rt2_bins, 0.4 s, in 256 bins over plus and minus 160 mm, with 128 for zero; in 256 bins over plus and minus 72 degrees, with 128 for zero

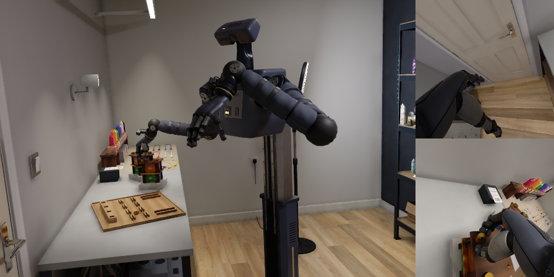R 228 -757 183, 0 -1 -100, 29 -96 1, 26, tips 15 26 125, 24 67 125, 6 67 125, -10 40 65, -21 39 59. L 457 320 435, 0 0 -100, -100 0 0, 96, tips 15 12 123, 21 -106 124, 4 -106 125, -13 -107 122, -28 -104 102. Base. Camera 1070 1307 625, -52 -84 -16, -84 54 -6

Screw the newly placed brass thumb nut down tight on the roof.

0 128 128 128 128 128 200 186 128 128 128 128 128 128 128 128 128 128 128 129 128 128 128 128 128 128 128 128 128 0 128 128 128 128 128 128 128 128 128 128 128 128 128 128 128 128 128 128
